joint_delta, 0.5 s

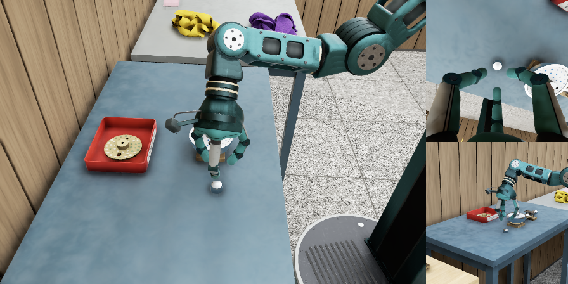R joints 2 35 67 37 -88 112, 593 47 85, 0 0 -100, -36 -93 0, 42, tips 0 -29 152, 25 14 152, -25 15 152. Torso joints 779. Base. Camera 719 576 606, -16 -74 -65, -98 19 2

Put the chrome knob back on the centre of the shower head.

R501498464502530476501t500500500i500500500m499500500 B500500500
